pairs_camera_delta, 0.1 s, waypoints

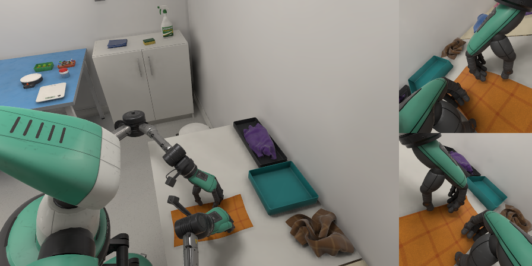R 47 314 838, 1 70 71, 75 -48 46, 35, tips 15 22 124, 21 72 126, 4 72 125, -13 73 122, -28 74 109. L 29 254 915, 8 85 52, -97 -6 25, 35, tips 15 -22 124, 21 -72 125, 4 -72 125, -13 -73 122, -27 -74 109. Base. Camera 802, -5 -78 -63

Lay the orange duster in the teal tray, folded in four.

R: position x=+0 y=+6 z=+8 rotation rx=+0.1 ry=+0.0 rz=+0.0 grip=-1 thumb thumb_x=+0 thumb_y=+0 thumb_z=+0 index index_x=+0 index_y=+0 index_z=+0 middle middle_x=+0 middle_y=+0 middle_z=+0 ring ring_x=+0 ring_y=+0 ring_z=+0 little little_x=+0 little_y=+0 little_z=+0 | L: position x=+2 y=+9 z=+5 rotation rx=-0.2 ry=-0.1 rz=+0.0 thumb thumb_x=+0 thumb_y=+0 thumb_z=+0 index index_x=+0 index_y=+0 index_z=+0 middle middle_x=+0 middle_y=+0 middle_z=+0 ring ring_x=+0 ring_y=+0 ring_z=+0 little little_x=+0 little_y=+0 little_z=+0 | base forward=+0 left=+0 turn_left=+0.0
